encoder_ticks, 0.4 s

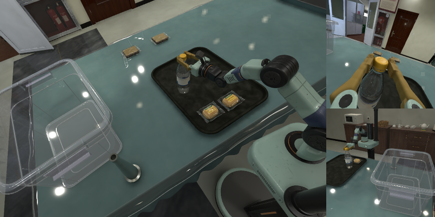R joints -19 49 90 0 -48 0, 594 183 270, 94 33 -1, 33 -94 1, 31. Torso joints 782. Camera 21 449 756, 58 -11 -81, -38 -91 -14
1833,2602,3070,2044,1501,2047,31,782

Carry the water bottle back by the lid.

1740,2583,3072,2039,1514,2051,28,782
